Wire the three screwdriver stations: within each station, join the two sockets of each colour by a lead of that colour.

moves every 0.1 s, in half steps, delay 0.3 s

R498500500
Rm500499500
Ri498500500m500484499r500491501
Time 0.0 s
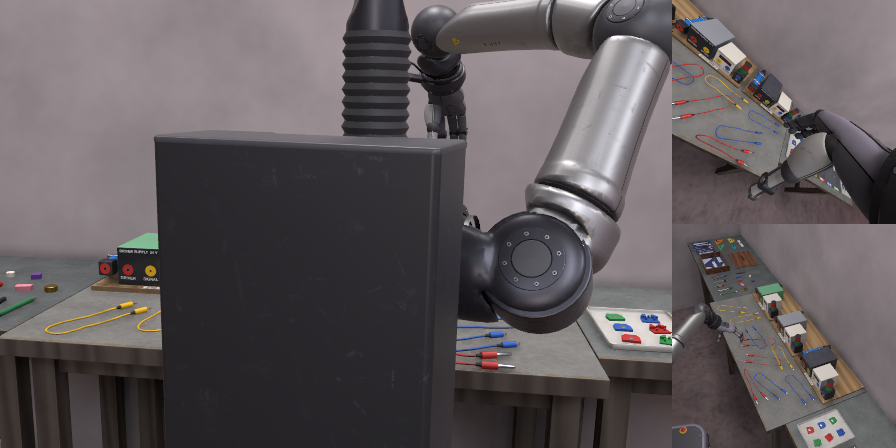C511 R546522517500600500537500593080t513490603i518589604m503590605r489590602e584482435

Ri496500500m500463488r500464495
Ri496500500m501452468r502446473
Ri497500500m502464463r502456456
R498498500m502483472r502479460
hold
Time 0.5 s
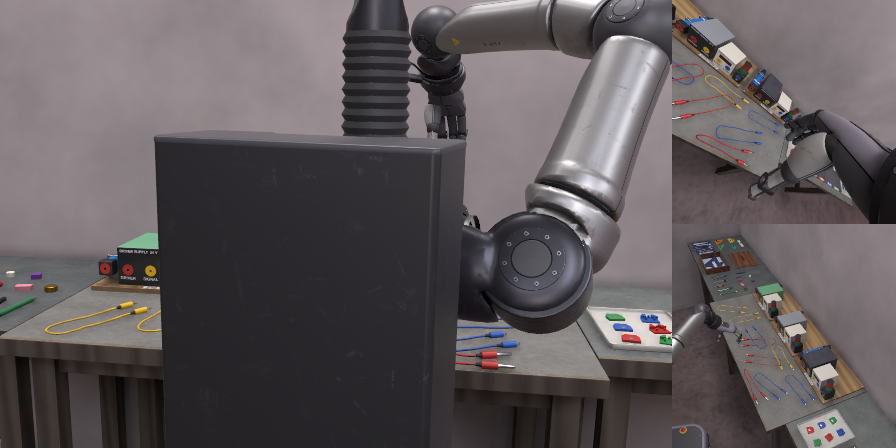C511 R546522517500600500537500593073t513490603i515589604m503563600r489567602e584482435

Rm500498494
Rm500500496r500500497
B503502501
B509507505
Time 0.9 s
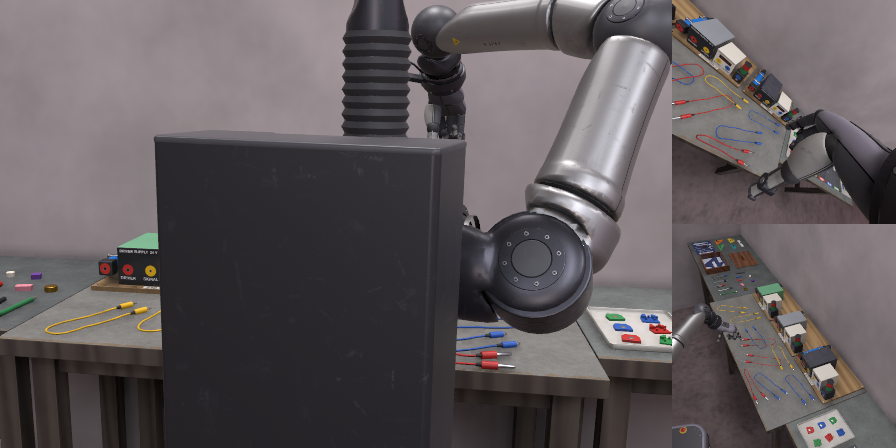C511 R546522517500600500537500593060t513490603i513589604m505536566r491534558e584482435

B518515511
B527522516
B536529521
B543534525
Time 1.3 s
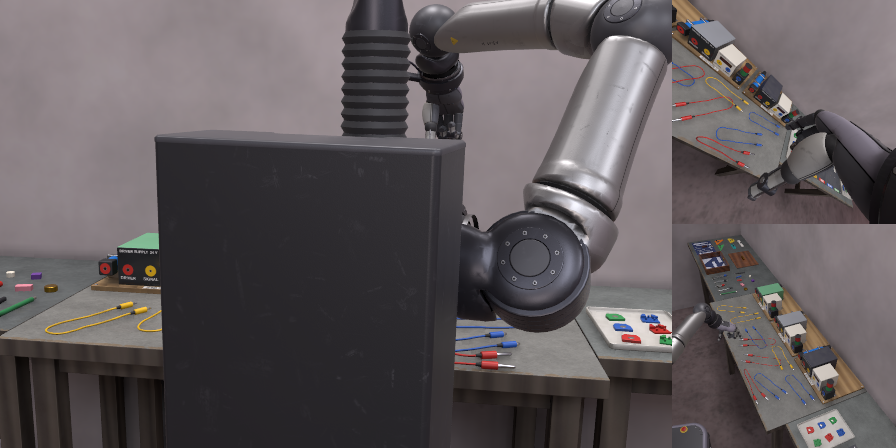C511 R544521519500600500537500593060t513489603i513589604m505537563r491534556e584482437

B548539528
B550542530
B552544531
B552543531
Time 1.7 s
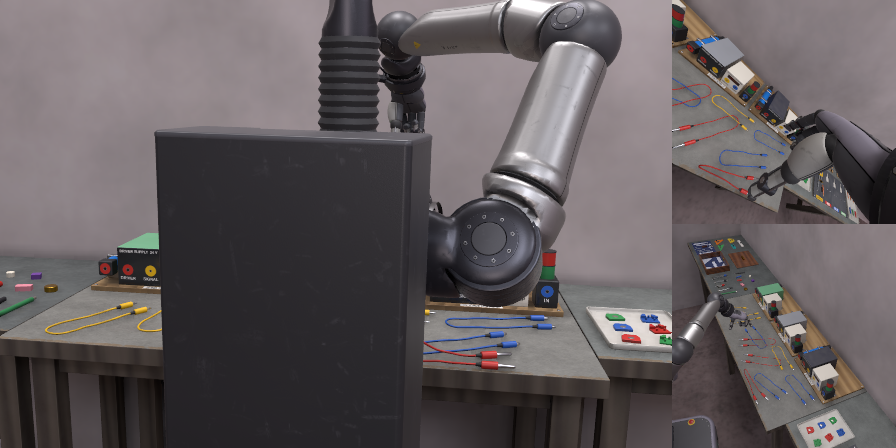C511 R531522540500600500531500595060t513489603i513589604m505537563r491534556e576482459

B551542530
B548539528
B543535525
B536529521
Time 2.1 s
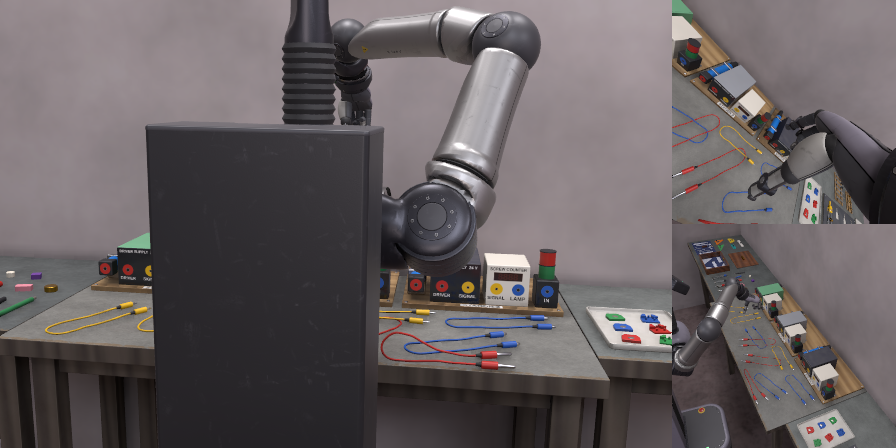C511 R509522569500600500522500598060t513489603i513589604m505537563r491534556e563482491

B529523517
B520516512
B511509507
hold
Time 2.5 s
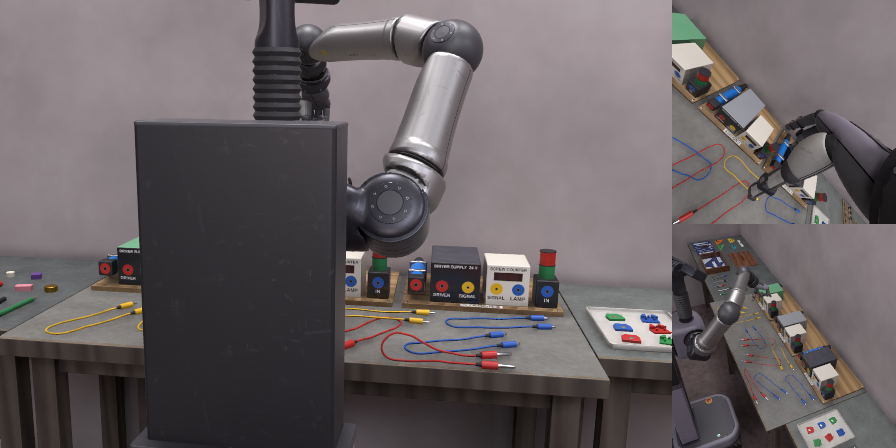C511 R491522590500600500515500599060t513489603i513589604m505537563r491534556e549482517

hold
hold
hold
hold
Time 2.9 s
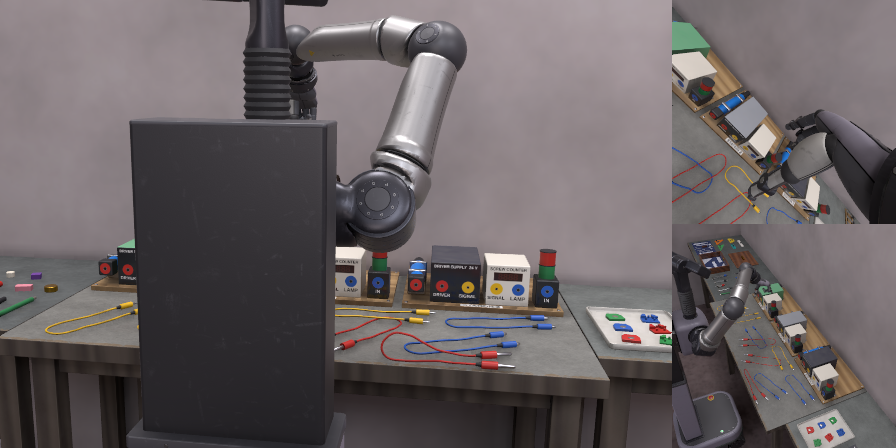C511 R486522594500600500513500599060t513489603i513589604m505537563r491534556e544482525

hold
hold
hold
E492501
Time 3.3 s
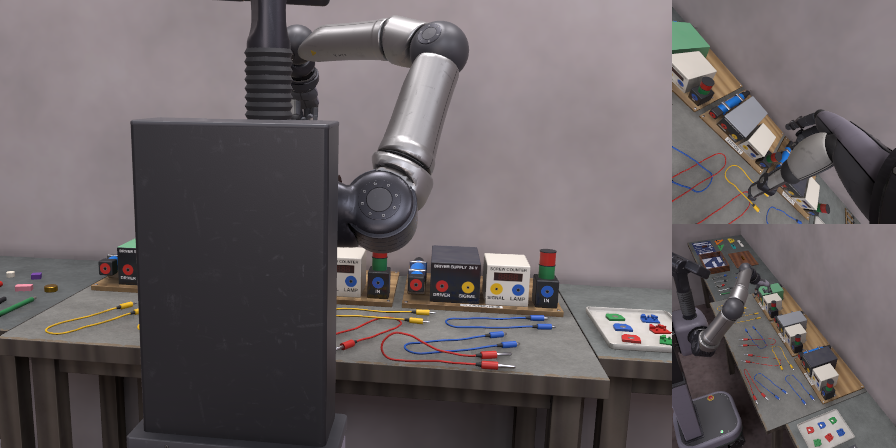C511 R487522594500600500513500599060t513489603i513589604m505537563r491534556e545482525

E469503
E436506
E402509
E378512
E370513
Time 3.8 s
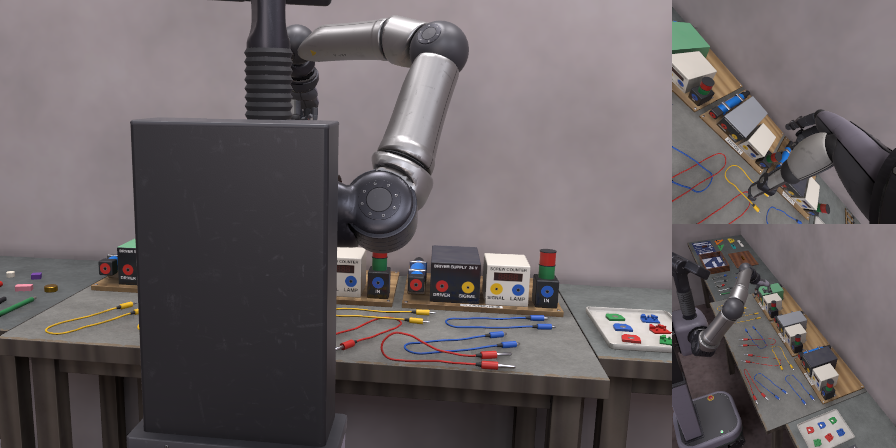C511 R487522594500600500513500599060t513489603i513589604m505537563r491534556e545482525

E379512
E404509
E440506
hold
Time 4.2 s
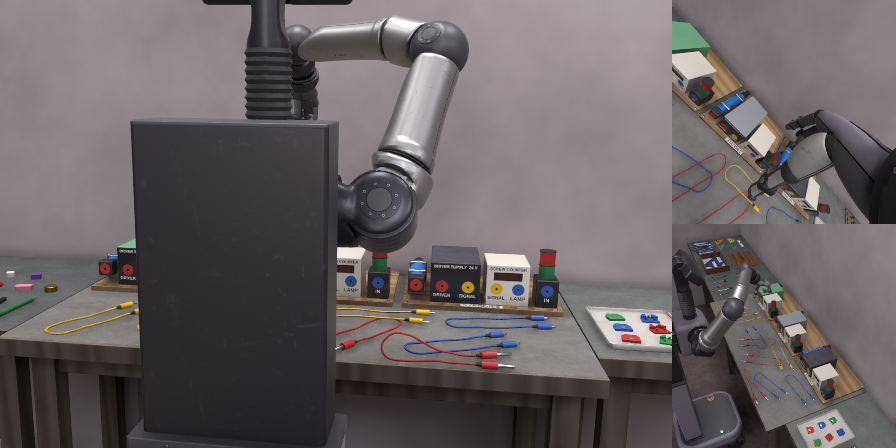C511 R487522594500600500513500599060t513489603i513589604m505537563r491534556e545482525

hold
hold
hold
hold
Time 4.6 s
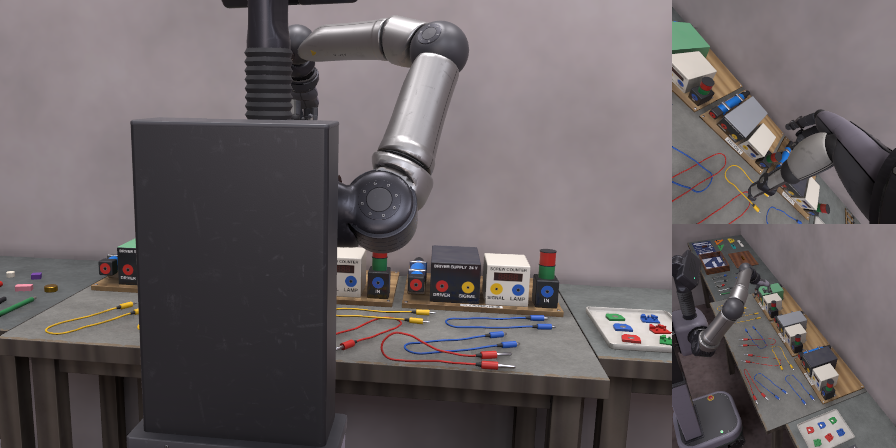C511 R487522594500600500513500599060t513489603i513589604m505537563r491534556e545482525

hold
R512516501500502500500t500504501i500497501
R529536504500510500500t500509500i499490499
R552564506500532500500t500511496i500489497
R571582508498558501500t500513489i500487488
R579596508498584501500t500512487i500489487
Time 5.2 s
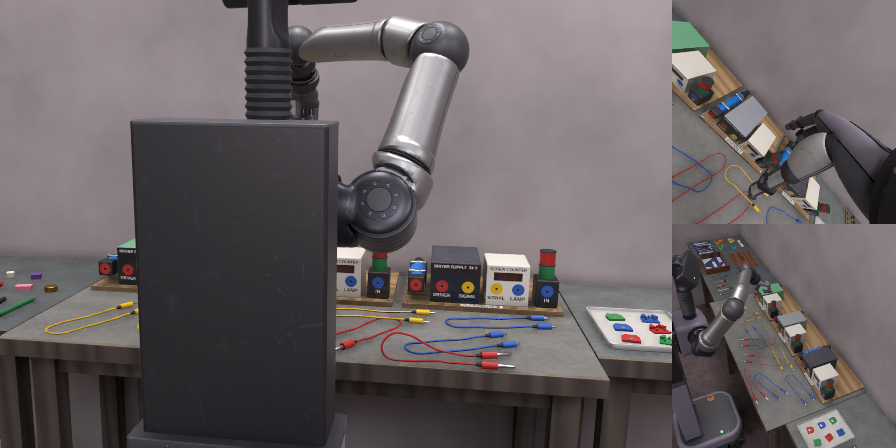C511 R488523594500600500514500599058t513491604i513587604m505537563r491534556e545482525

R585600510498602501500t500511490i500490491
R585600510498614501500t501512495i501490496
R582598509498622501500t501511498i501490499
R579594508498626501500t501507500i500499500
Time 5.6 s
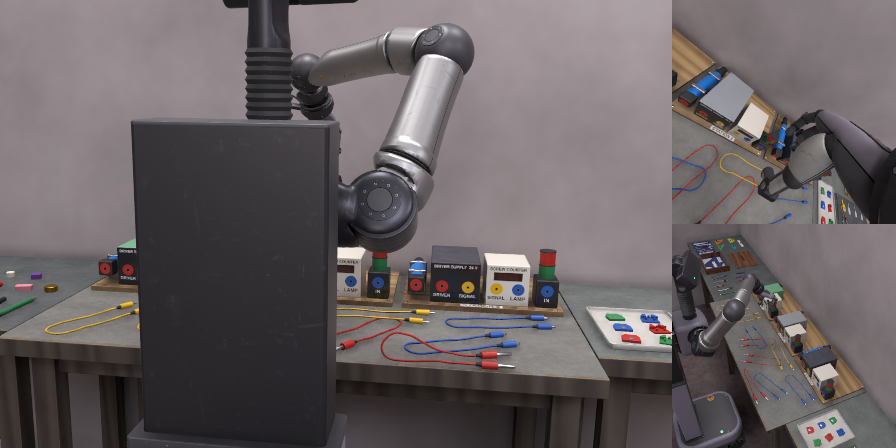C511 R499536595499600499546502589032t513508594i513569593m505537563r491534556e547483525

R577590507498628501500t500502499i500498499m500500499r500500499e454532560
R575588508500628500500t499497500i500497500m500500499r501500500e462542565
R572588507500628500500t500499500m499500500e475554568
R571590508501628502500t500502500i500496500m500500501e490564567
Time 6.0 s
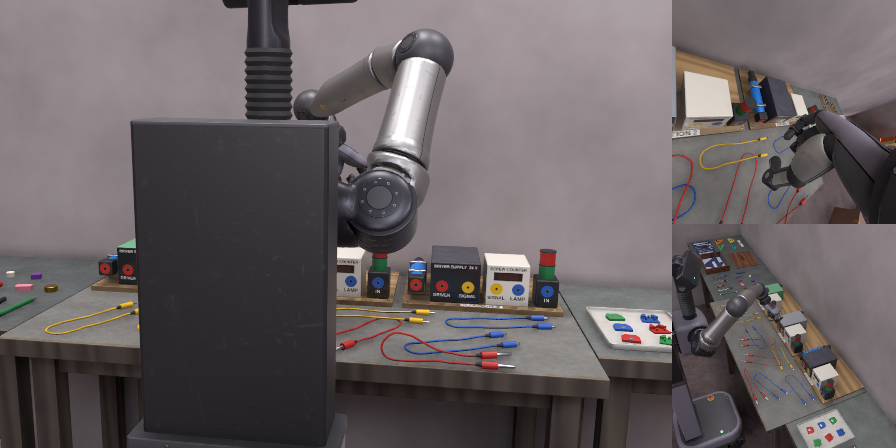C511 R513553597497600499592504539017t514519591i514562591m505537563r491534556e540485531

R570592506501628502500t501504500i500498500
R570594506501628502500t501504500r499500500
R569598505503626501500t501503499i501496499m500500499r499500499
R568606507503622501500t500501500i500499500m500500499r499500500
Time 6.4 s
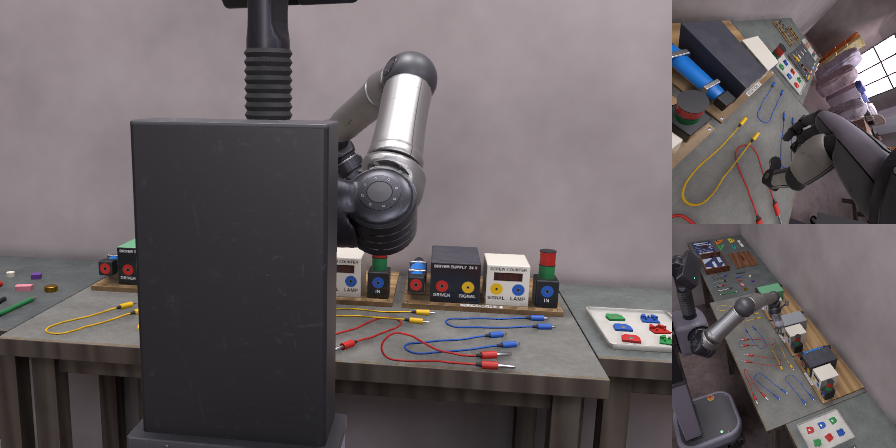C511 R525568599495600501594505467015t514519591i514558591m505537562r492534555e535493542

R565612506502618499500t500502499i501497499
R558612505502602499500t500507498i501493498m500500498r500500498
R546606502502584499500t500500501i500501501m500500501r501500500e541594520
R531588500502560499500t500499501m500500501r500500501e533578513
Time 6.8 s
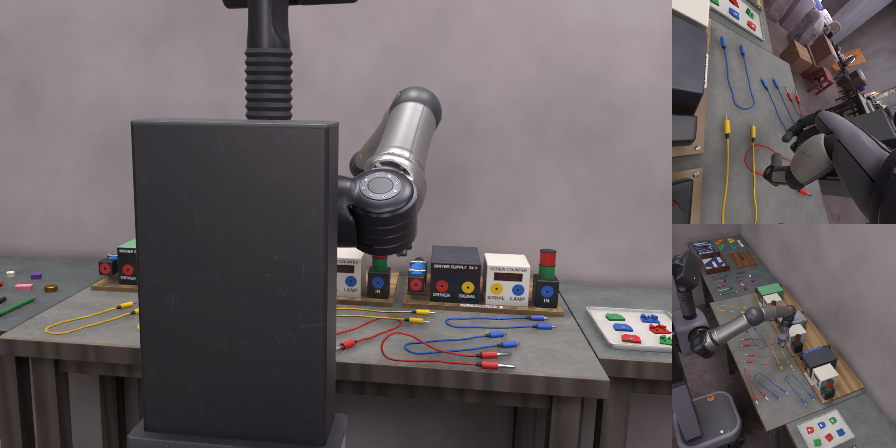C511 R537585600497600505549506413011t514522590i515555591m505537562r491534555e539507551

R520568499502538499500e529562504
R509546500502520499500e517544503
R504528498t500499500e511528504
R499516498e505516502
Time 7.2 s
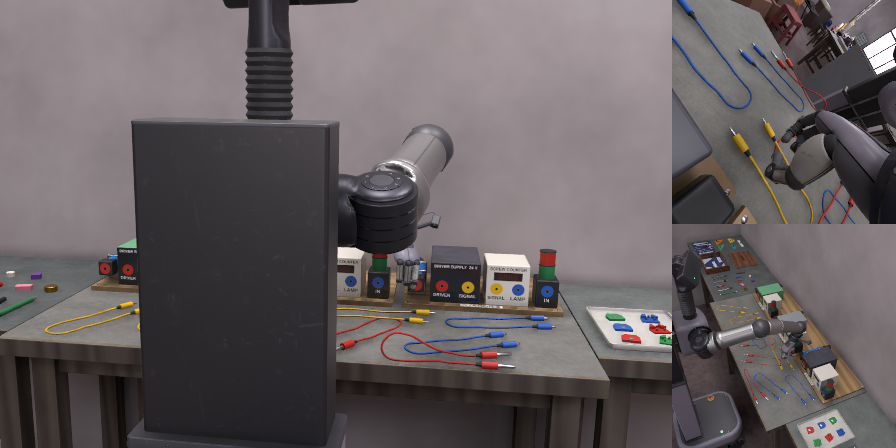C511 R545602601500600506504506400009t514524590i515555592m505537562r492534555e545523556

hold
R497502499
hold
hold
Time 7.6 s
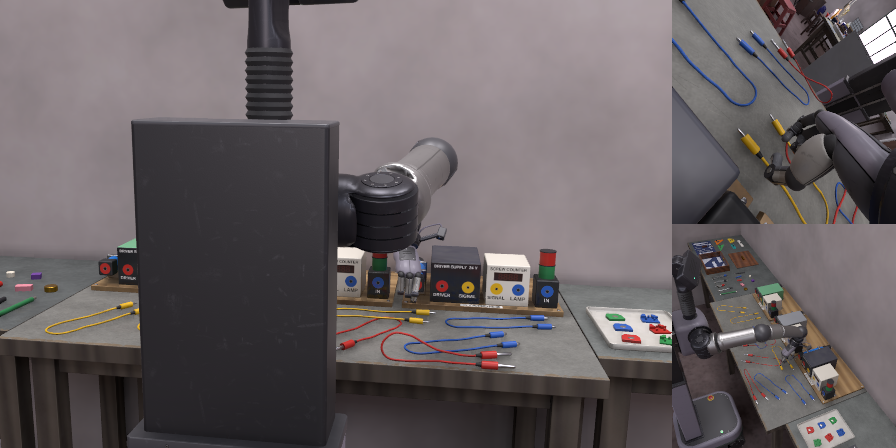C511 R546607601500600507499507400011t514523590i515556592m505537562r491534556e548529556

hold
hold
R496496497
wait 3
R502510504500506500500
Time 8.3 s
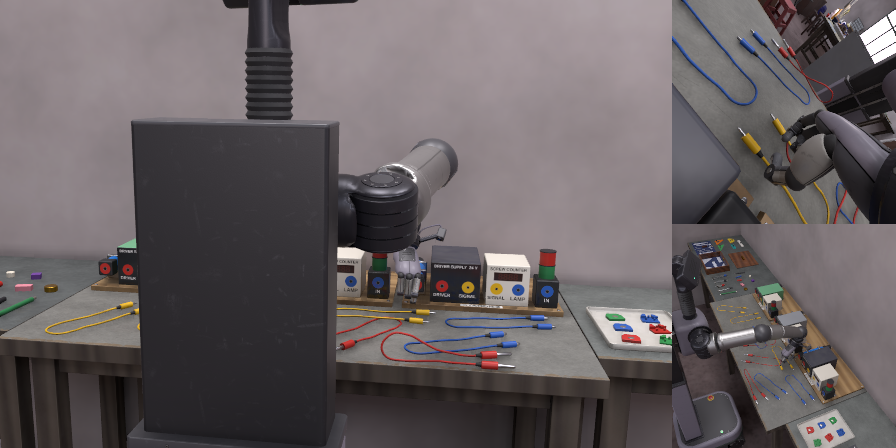C511 R545607601500600507499507400011t514523590i515556592m505537562r491534556e548529556

R503524507500512500500
R505538511500516500500
R503540510501516502500
R501532506
R499522503
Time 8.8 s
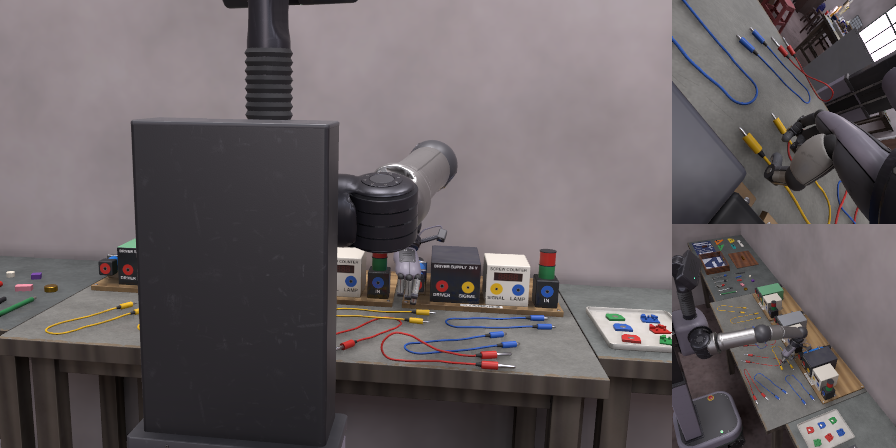C511 R546608601500600507496507400011t514523590i515556592m505537562r491534556e547531557

hold
hold
hold
hold
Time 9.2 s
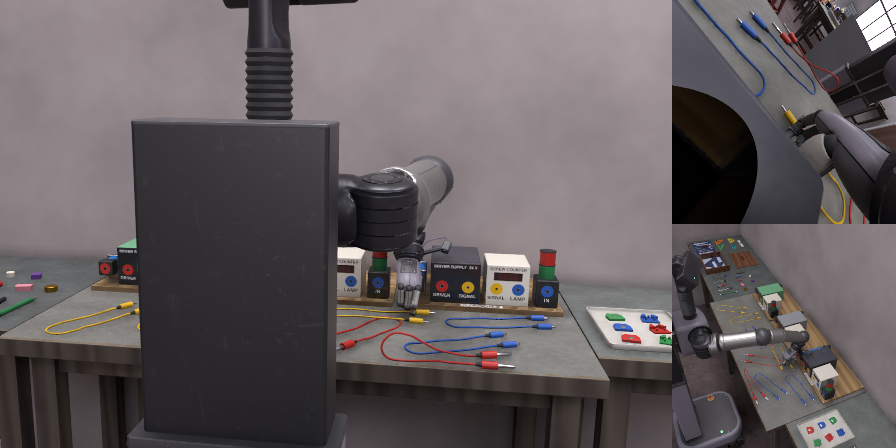C511 R547614603500600507489507401011t514523590i515556592m505537562r491534556e546537558

hold
Rt500505500i500495500
hold
Ri500495500
Ri501495500
Rt500501500i501495500
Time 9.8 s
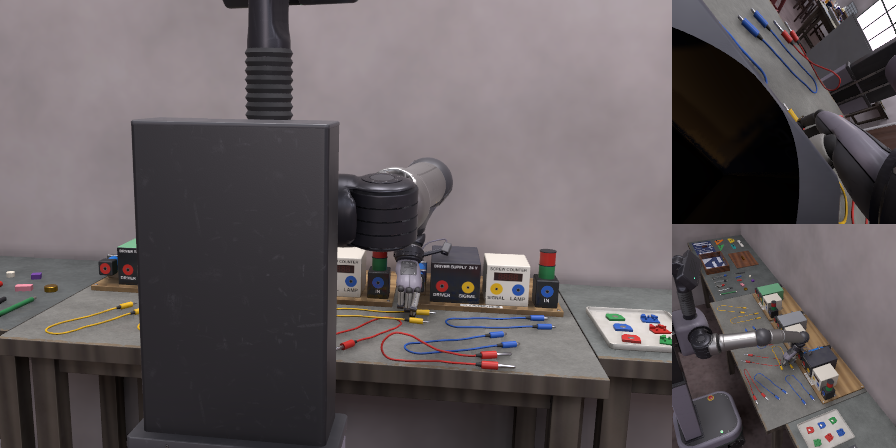C511 R546615603500600507489507401008t514524591i515554592m505537562r491534556e546538558

Rt500498500i501495500
Rt500496500i500495500
Rt500498500i500497499
Rt500504499i500497498m500500499r500500499
